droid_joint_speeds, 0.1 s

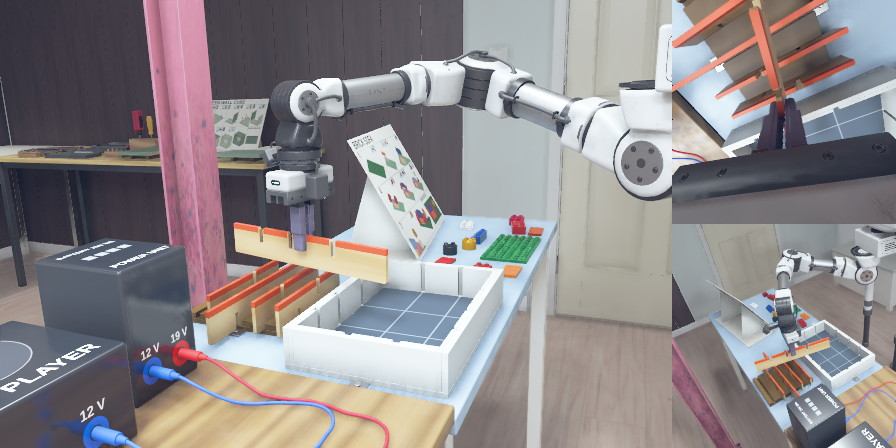R joints 21 108 -93 96 -72 85 73, 708 249 131, 1 0 -100, 2 -100 0, 5. Torso joints 518. Base. Camera 51 938 385, 63 -74 -23, -77 -64 -4

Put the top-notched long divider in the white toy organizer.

[0.27, -0.05, 0.23, 0.65, -0.01, 0.04, -1.08, 1.00, 0.000, 0.000, 0.000, 0.00]
